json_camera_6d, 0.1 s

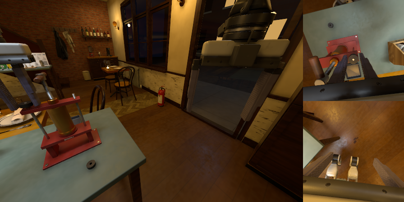R 178 26 279, 0 89 46, 96 13 -26, 128. L -398 8 318, 0 89 46, -85 25 -47, 39. Base. Head 17 27. Camera 394, 0 -89 -46
{"right": {"position": [0.178, 0.026, 0.279], "rotation": [0.291, -0.440, 0.850, 0.957, 0.134, -0.258], "gripper": 0.128}, "left": {"position": [-0.398, 0.008, 0.318], "rotation": [0.535, 0.384, -0.753, -0.845, 0.248, -0.474], "gripper": 0.039}, "base": [0.000, 0.000, 0.000], "head": [0.294, 0.478]}

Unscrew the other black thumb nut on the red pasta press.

{"right": {"position": [0.178, 0.026, 0.278], "rotation": [0.290, -0.440, 0.850, 0.957, 0.133, -0.258], "gripper": 0.128}, "left": {"position": [-0.398, 0.008, 0.318], "rotation": [0.067, 0.454, -0.889, -0.998, 0.033, -0.058], "gripper": 0.039}, "base": [0.000, 0.000, 0.000], "head": [0.294, 0.478]}
